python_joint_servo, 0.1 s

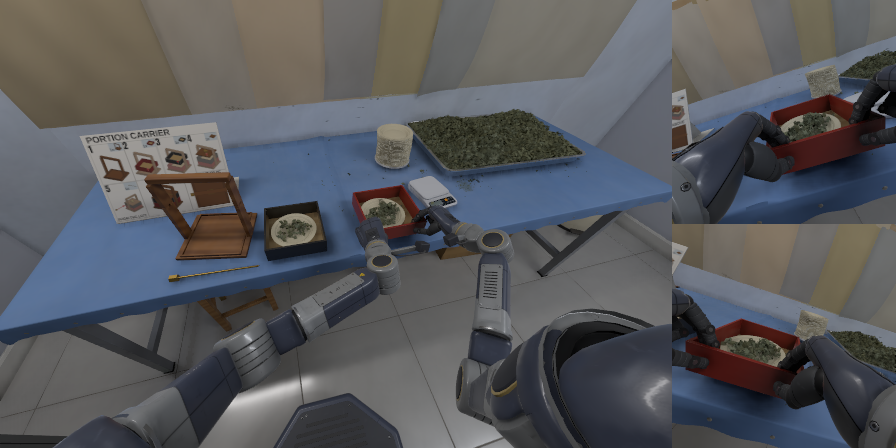R joints 60 22 -27 82 66 -59 -37, 558 -374 825, 45 38 -81, 89 -8 46, 2, tips 15 35 123, 23 53 125, 5 51 124, -10 42 56, -22 41 51. L joints -33 45 -46 55 -35 -60 101, 553 -247 825, 48 -35 -80, -88 -14 -46, 2, tips 15 -37 124, 23 -55 125, 6 -53 125, -10 -43 56, -22 -42 51. Torso joints 521. Base. Head -12 47. Camera 112 -19 1382, 67 -14 -73, -21 -98 0
right.servo_j([1.055, 0.387, -0.465, 1.425, 1.148, -1.027, -0.650])
right.gripper.move(0.002)
right.move_thumb(0.015, 0.035, 0.123)
right.move_index(0.023, 0.053, 0.125)
right.move_middle(0.005, 0.051, 0.124)
right.move_ring(-0.010, 0.042, 0.056)
right.move_little(-0.022, 0.041, 0.051)
left.servo_j([-0.584, 0.787, -0.807, 0.955, -0.606, -1.041, 1.767])
left.gripper.move(0.002)
left.move_thumb(0.015, -0.037, 0.124)
left.move_index(0.023, -0.055, 0.125)
left.move_middle(0.006, -0.053, 0.125)
left.move_ring(-0.010, -0.043, 0.056)
left.move_little(-0.022, -0.042, 0.051)
torso.move(0.521)
base.move(0.000, 0.000, 0.000)
head.move(-0.209, 0.819)

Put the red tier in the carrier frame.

right.servo_j([1.061, 0.399, -0.459, 1.519, 1.107, -1.079, -0.551])
right.gripper.move(0.000)
right.move_thumb(0.017, 0.053, 0.116)
right.move_index(0.021, 0.042, 0.120)
right.move_middle(0.006, 0.043, 0.119)
right.move_ring(-0.011, 0.042, 0.056)
right.move_little(-0.021, 0.041, 0.051)
left.servo_j([-0.568, 0.791, -0.787, 1.061, -0.573, -1.109, 1.675])
left.gripper.move(0.000)
left.move_thumb(0.018, -0.059, 0.115)
left.move_index(0.022, -0.045, 0.121)
left.move_middle(0.005, -0.042, 0.119)
